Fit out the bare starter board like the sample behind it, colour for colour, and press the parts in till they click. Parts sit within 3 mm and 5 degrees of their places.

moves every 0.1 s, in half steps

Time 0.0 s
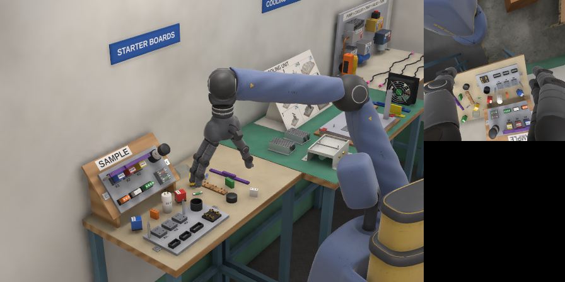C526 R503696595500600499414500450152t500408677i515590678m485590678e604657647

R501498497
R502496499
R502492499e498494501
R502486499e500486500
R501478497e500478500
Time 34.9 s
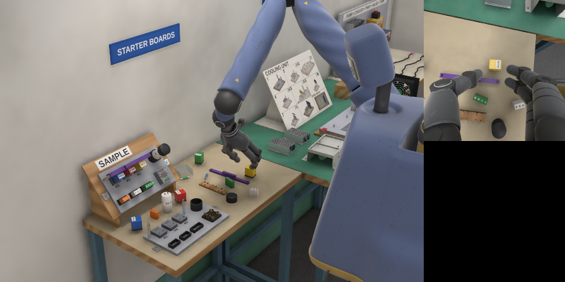C526 R527745700530588537584495446047t500464677i515534678m485534678e563587710

R518492516469502524500
R517492519468500522500
R519496518470500521500e629522610
R517498519470502521500e632534607
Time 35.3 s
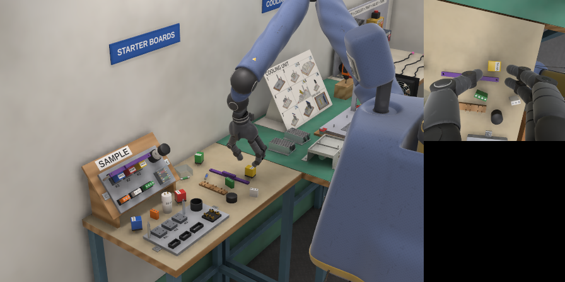C526 R530744703515598516584496446047t500464677i515534678m485534678e589589734

R515500515472502521500e626552608
R513502514477500518500e611574607
R510510509485500511500e570574583
R503518503493500505500e530560555
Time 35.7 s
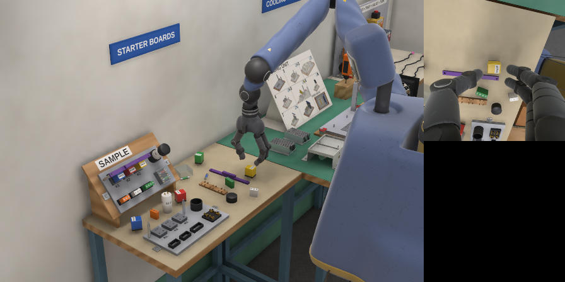C526 R532746706503600500584497446047t500464677i515534678m485534678e610601754

R499516498
R500506496500500500500
hold
hold
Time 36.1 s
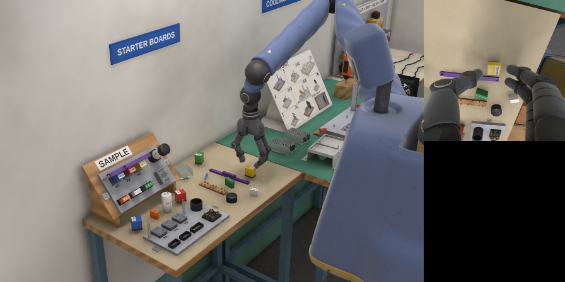C526 R532748706502600499584497446047t500464677i515534678m485534678e611605757

R502498499
hold
R499504498
R501522497e494540526
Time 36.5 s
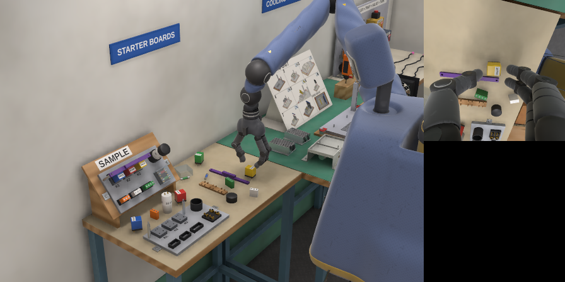C526 R532748707502600499584497446047t500464677i515534678m485534678e611605757

R501536497e492568543
R502542499e491580545
R502532499e495566535
R501516497e499540522
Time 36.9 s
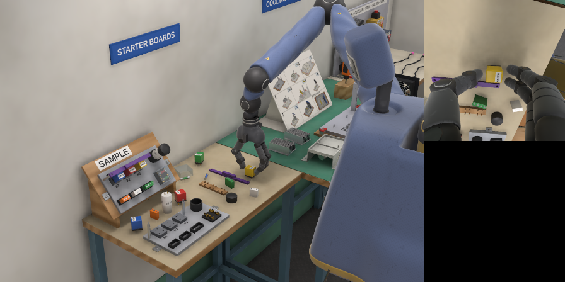C526 R532756707503600498584497446047t500464677i515534678m485534678e609618764

hold
hold
Rt500505500i500496500m500496500
hold
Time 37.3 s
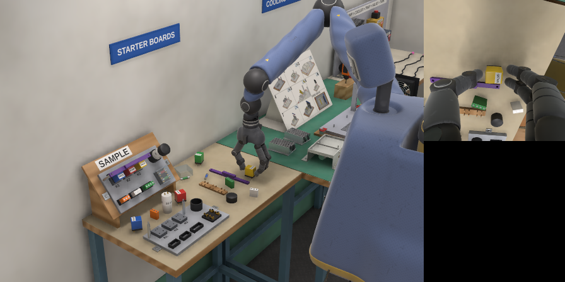C526 R533757707502600499584497446046t500465677i515534678m485534678e608620765

Rt500505500i500496500m500496500
Rt500505500i500496500m500496500
Rt500505500i500496500m500496500
Rt500505500i500496500m500496500
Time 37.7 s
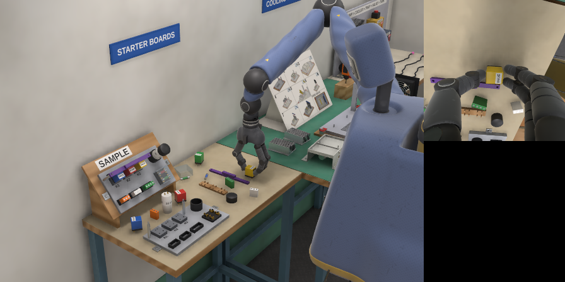C526 R532757707502600499584497446034t500472677i515528678m485528678e608620765

Rt500505500i500496500m500496500
Rt500503499i500499500m500499500
Rt500517493i500488496m500488496
Rt500530486i500477492m500477492
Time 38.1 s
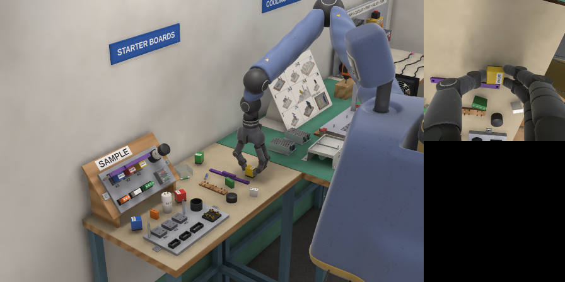C526 R532757707502600499584497446029t500475676i515527678m485527678e608620765

Rt500536481i500471488m500471488
Rt500534483
Rt500534483i500471489m500471489
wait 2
R501480497e513514510
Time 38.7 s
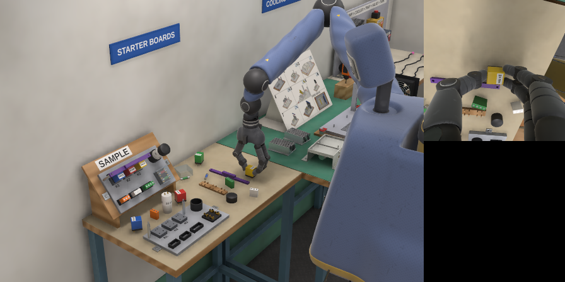C526 R532757707502600499584497446027t500476675i515526677m485526677e608620765

R498460496e521518515
R493438490e522500506
R485426480e508474488
R464426456e475460472
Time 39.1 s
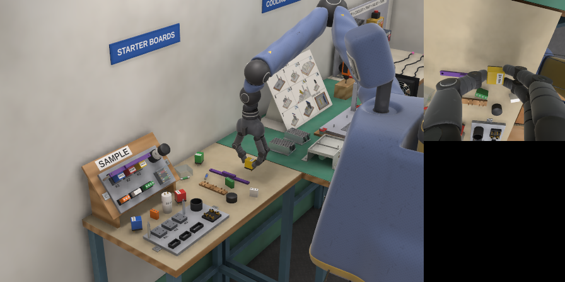C526 R531746705502600499584498446027t500476675i515526677m485526677e611618765

R444438435499502498500e442460461
R428452417499504498500e418466454
R421464412499504498500e407474450
R420472408e404482447
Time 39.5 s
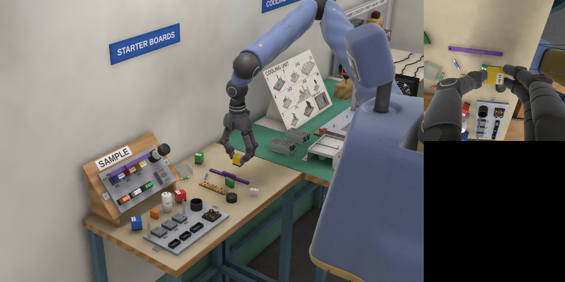C526 R517736690503600499583497444027t500476675i515526677m485526677e595610755

R420478408497504499500e405488445
R419480406e406490442
R419482406498504501500e407496439
R418486404e408500437
